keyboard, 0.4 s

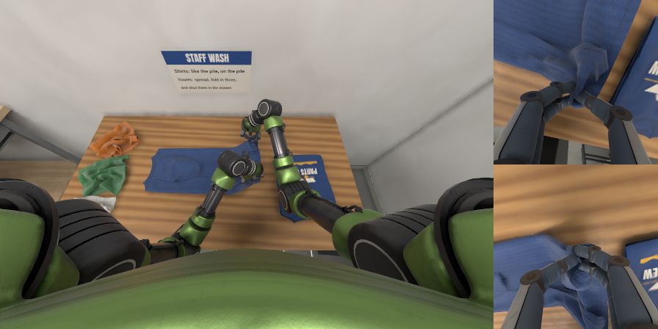R 21 700 504, 1 100 7, 100 0 -8, 0, tips 0 -5 141, 12 7 144, -12 7 144. L 22 700 278, 0 100 7, 98 -2 21, 0, tips 0 6 141, 12 -8 144, -12 -7 144. Base. Head 0 63. Camera 1663, 0 89 45, 100 0 0

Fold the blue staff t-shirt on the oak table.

R> a33 r40 i2 L> a33 r39 s1 i2
